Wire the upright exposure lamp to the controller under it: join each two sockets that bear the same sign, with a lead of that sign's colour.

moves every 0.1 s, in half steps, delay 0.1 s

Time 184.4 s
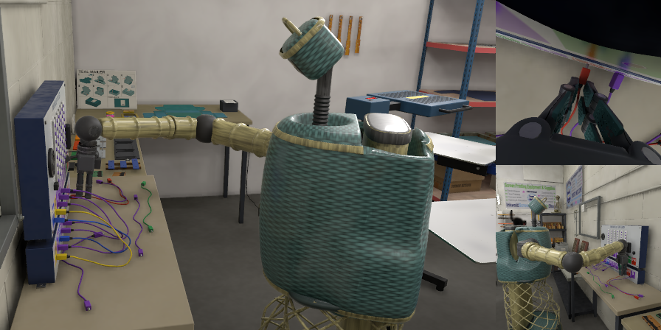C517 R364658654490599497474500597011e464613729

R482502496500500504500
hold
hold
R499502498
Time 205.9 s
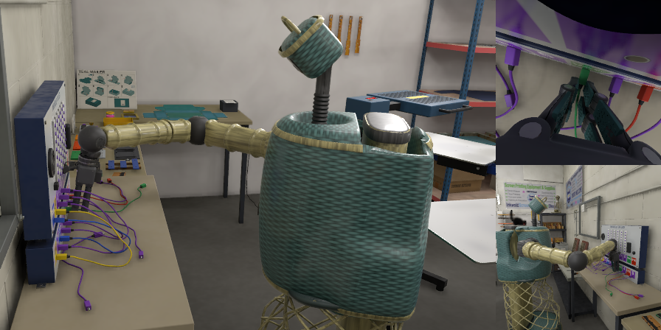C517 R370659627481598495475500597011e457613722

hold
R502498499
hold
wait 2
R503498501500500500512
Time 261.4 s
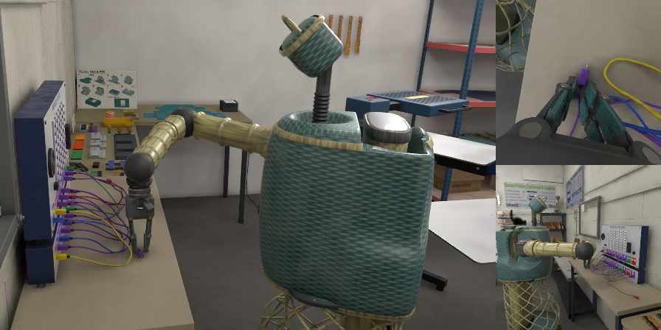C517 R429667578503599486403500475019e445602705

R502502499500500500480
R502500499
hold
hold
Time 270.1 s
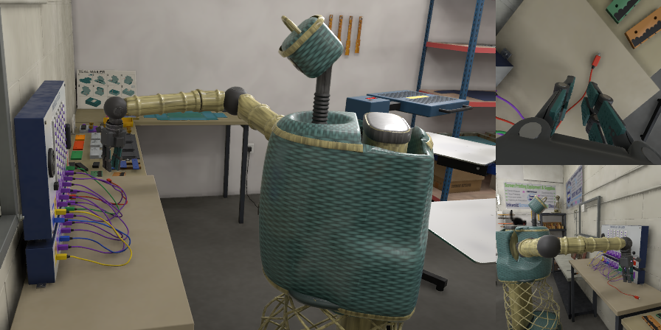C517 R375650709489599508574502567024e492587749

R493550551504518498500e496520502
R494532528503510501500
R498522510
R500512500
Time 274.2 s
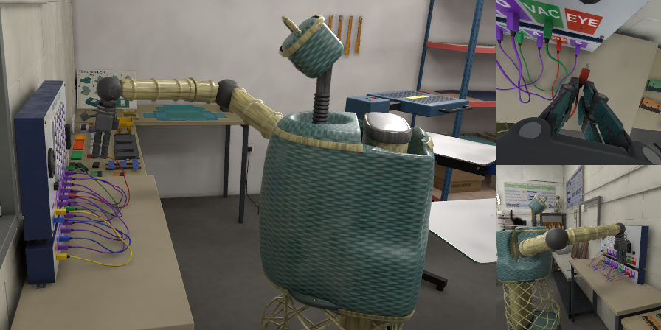C517 R372628671484599497479500598011e479580739

R475522486
R486508496
R495502498
R497500499
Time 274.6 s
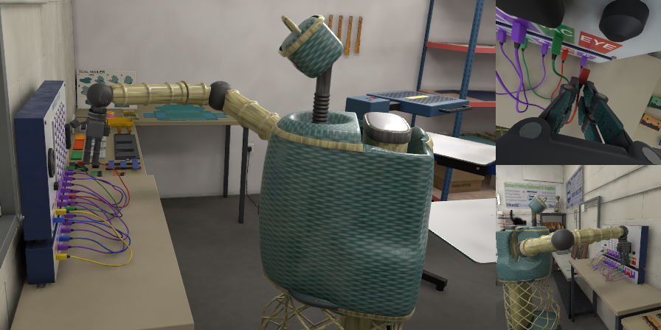C517 R367632668484599496475500597011e476580737

hold
hold
hold
R489498497
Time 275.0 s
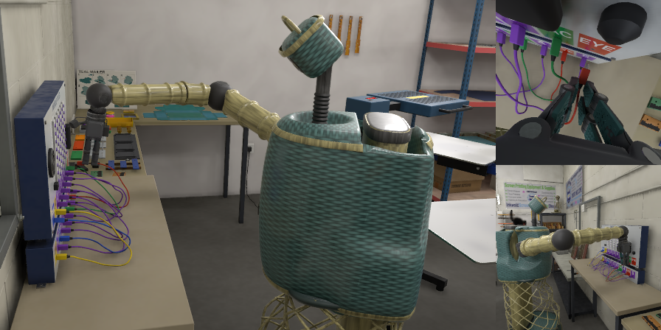C517 R367632668484599496475500597011e476580737

R479498495500498500500
R476498493
R478498493500500500500
R484498495
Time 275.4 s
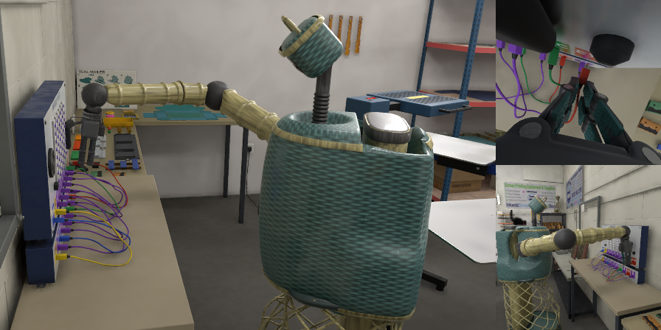C517 R362632667485599496474500597011e473580734

R489500497
R491500496e494508497
R491500496
R488500495499500503500
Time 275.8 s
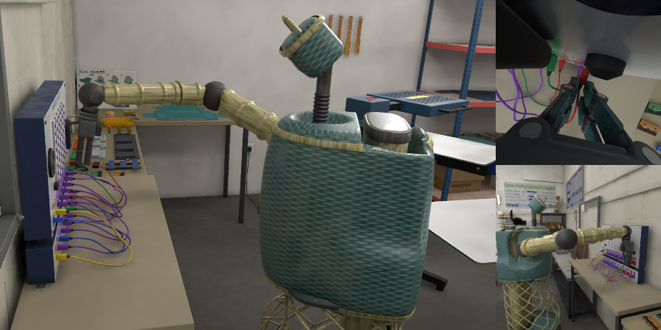C517 R360632667485599496474500597011e472580733

R486500496
R486500496
R486500496
hold
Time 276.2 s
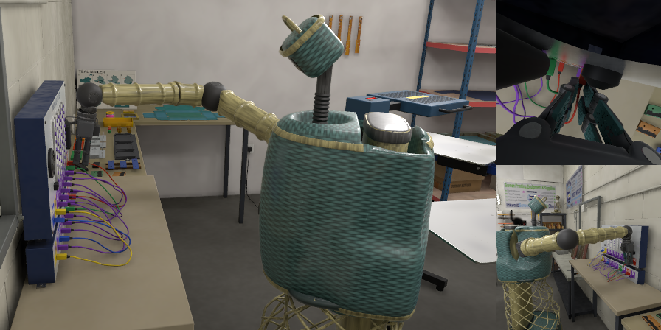C517 R359632667485599496474500597011e470581731

hold
R497502499
R504502500
R504502500
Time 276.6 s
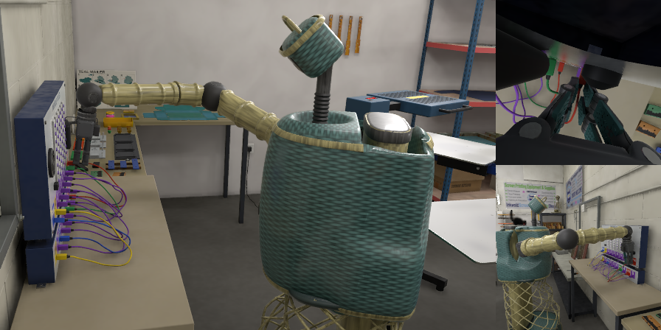C517 R359632667484599496474500597011e471580732

hold
hold
R501498497500500500500
hold
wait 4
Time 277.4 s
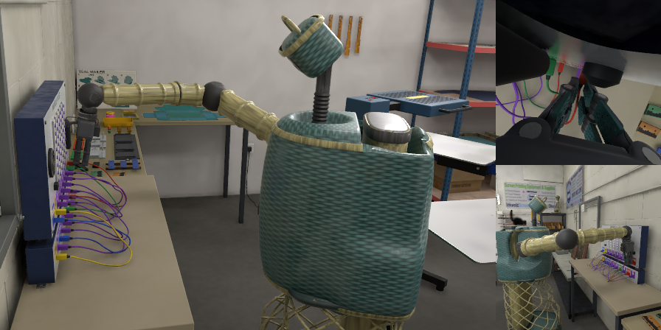C517 R359632667483598496475500597011e471580732

hold
hold
R502498499500500500512
hold
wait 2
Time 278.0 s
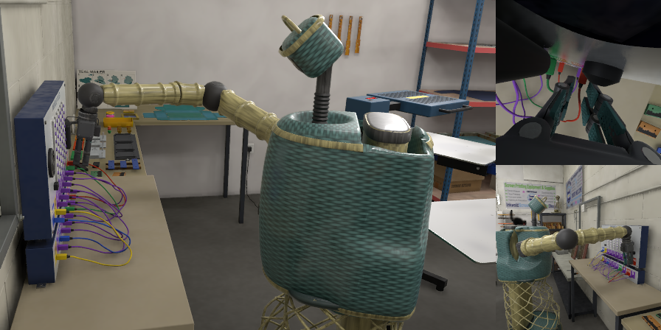C517 R359632667483598496475500597024e471580733

hold
hold
R510492502500500500516
R523484506
R545468512
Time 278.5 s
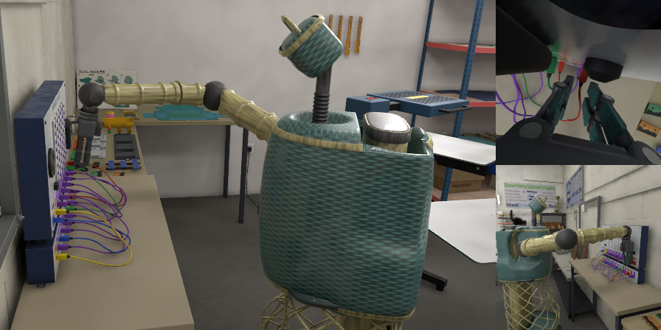C517 R361630667483598496475500597040e473580734

R565454515e548486535
R586448520501500497500e562488544
R602454525502500495500e571490548
R611460529502500495500e578490549
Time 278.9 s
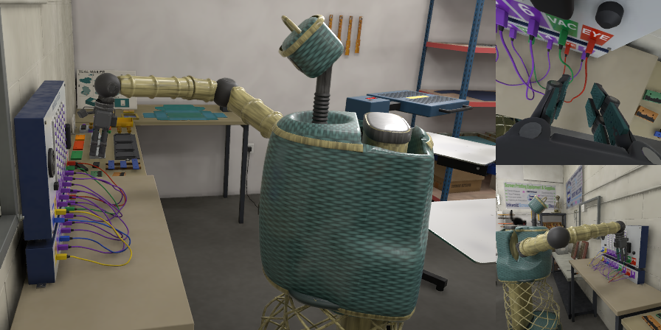C517 R379621672484599496475499597040e486577743

R613464530501500493500e583494549
R613466528e580498544
R607468527501500493500e578502540
R594472523e567504532
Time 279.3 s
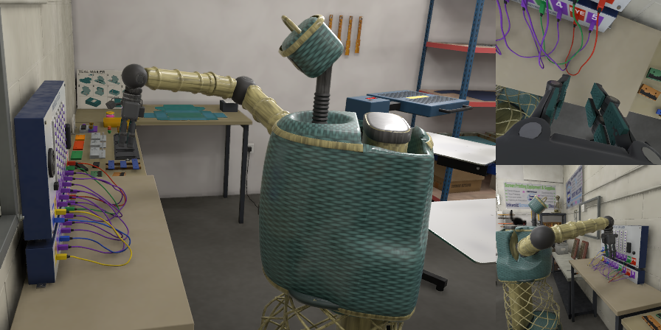C517 R402614678487599497475500597040e503576753

R576476519502500495500e553502524
R552484513
R532490508500500496500
R515496503
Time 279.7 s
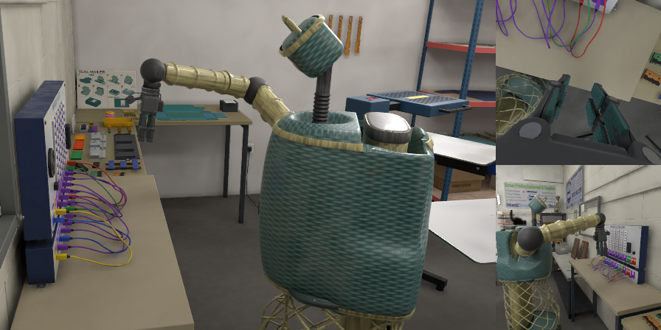C517 R414610681489599497475500597040e513577757

hold
hold
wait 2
R499500498
hold
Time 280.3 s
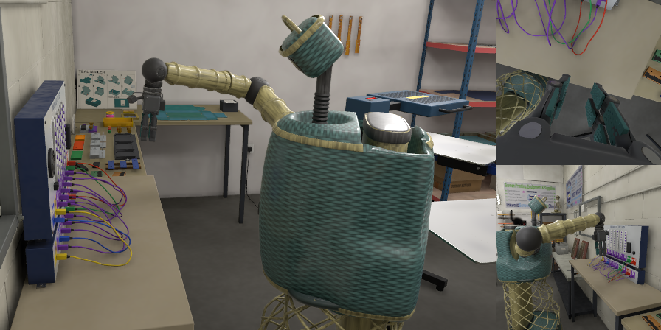C517 R415610681490599497475500597040e513577757

hold
hold
hold
hold
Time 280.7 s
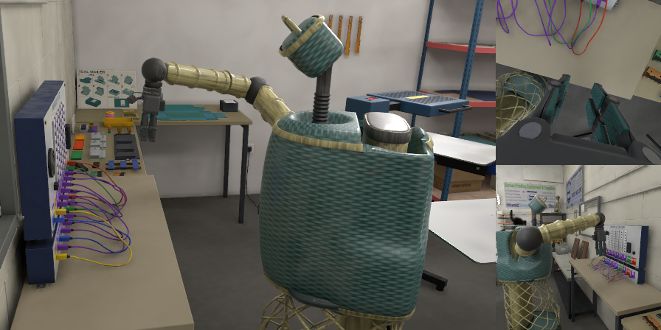C517 R415610681490599497475500597040e513577757

hold
hold
hold
hold
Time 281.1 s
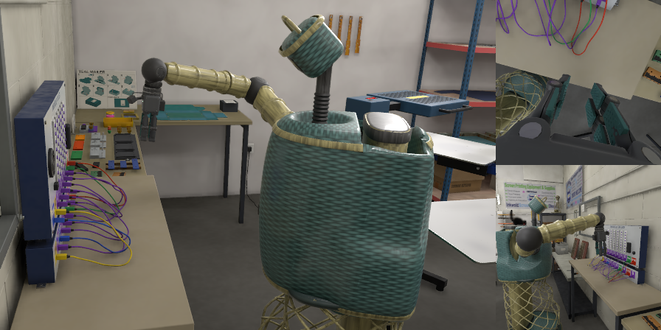C517 R415610681490599497475500597040e513577757

done
